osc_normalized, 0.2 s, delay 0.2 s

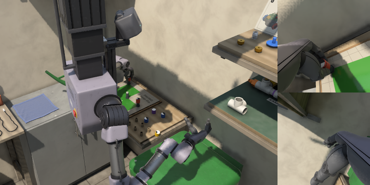R 479 -197 372, 36 91 21, 93 -32 -19, 96, tips 15 -12 123, 26 105 124, 5 106 125, -16 106 122, -40 102 103. L 481 730 82, 0 0 -100, -90 -45 0, 20, tips 14 -29 124, 22 -63 125, 5 -64 124, -12 -43 56, -28 -40 51. Base. Camera -276 -1206 1385, 33 76 -57, 92 -40 0

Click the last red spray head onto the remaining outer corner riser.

[0.000, 0.000, 0.000, 0.000, 0.000, 0.000, -1.00, 0.000, 0.000, 0.000, 0.000, 0.000, 0.000, 0.000, 0.000, 0.000, 0.000, 0.000, 0.000, 0.000, 0.000, 0.000, 0.000, 0.000, 0.000, 0.000, 0.000, 0.000, 0.60, -0.019, 0.179, 0.069, 0.009, -0.100, 0.035, 0.000, -0.085, 0.038, 0.000, 0.000, 0.000, 0.000, 0.000, 0.000, 0.000, 0.000, 0.000]
